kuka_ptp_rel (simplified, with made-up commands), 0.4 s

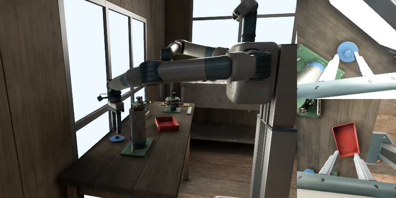R joints 105 42 -102 126 -83 82 -3, 483 -174 1023, 0 0 -100, -100 8 0, 52. L joints 88 12 -107 60 -83 74 -91, 741 77 867, -1 0 -100, 65 -76 -1, 50. Torso joints 731. Base. Camera 354 1205 1323, 17 -96 -23, -98 -17 -1

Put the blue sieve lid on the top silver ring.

R: PTP_REL {A1 -1.22, A2 13.69, A3 -4.21, A4 5.91, A5 -5.48, A6 -0.65, A7 -7.28}
L: PTP_REL {A1 -0.16, A2 -0.45, A3 0.06, A4 -0.78, A5 0.07, A6 0.08, A7 -0.32}
SET_torso({t1 -1.2})
